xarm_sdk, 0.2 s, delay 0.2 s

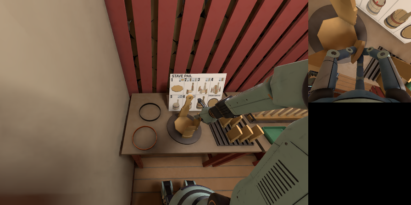R 404 -93 136, 38 3 -93, 3 -100 -2, 10, tips 0 -17 146, 9 6 144, -8 6 144. Base. Camera 50 209 700, 65 -1 -76, -2 -100 0
arm.set_servo_cartesian([403.6, -93.4, 135.5, -178.7, -22.3, 1.1])
arm.set_gripper_position(57)
arm.move_thumb(0.0, -17.3, 146.2)
arm.move_index(9.2, 6.4, 143.6)
arm.move_middle(-7.6, 6.1, 143.8)
base.move(0.0, 0.0, 0.0)

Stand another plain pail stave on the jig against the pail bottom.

arm.set_servo_cartesian([403.7, -93.4, 134.9, -178.7, -22.2, 1.0])
arm.set_gripper_position(188)
arm.move_thumb(0.0, -29.4, 146.7)
arm.move_index(22.8, 12.8, 145.7)
arm.move_middle(-23.0, 13.9, 145.9)
base.move(0.1, 0.0, 0.0)
